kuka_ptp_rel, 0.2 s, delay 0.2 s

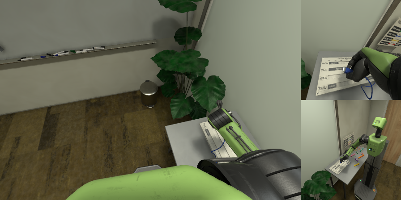R joints -21 40 122 -112 133, 288 -429 208, 22 -12 -97, -46 -89 0, 12, tips 14 32 124, 24 58 125, 6 61 125, -10 44 56. Torso joints 932. Base. Head -9 57. Camera 119 -11 845, 53 -8 -84, -15 -99 0

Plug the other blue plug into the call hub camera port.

PTP_REL {A1 -3.43, A2 5.20, A3 4.04, A4 0.47, A5 -1.75}
GRIP(0.4)
